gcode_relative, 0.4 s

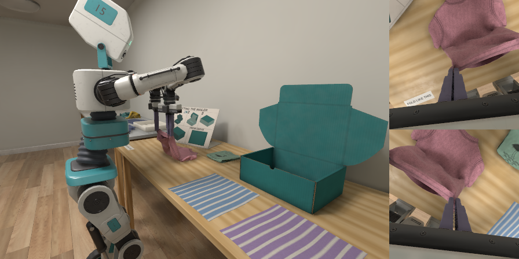R 362 -65 164, 0 0 -100, 44 -90 0, 5. L 357 123 164, 0 0 -100, -24 -97 0, 2. Base. Camera -98 -1043 405, 52 83 -20, 84 -54 0

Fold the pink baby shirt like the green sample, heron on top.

T1 G91 G1 X-34.9 Y-1.3 Z-45.2 A0.0 B0.0 C0.0 S6.7
T2 G91 G1 X-35.1 Y-0.1 Z-44.7 A0.0 B0.0 C0.0 S1.7
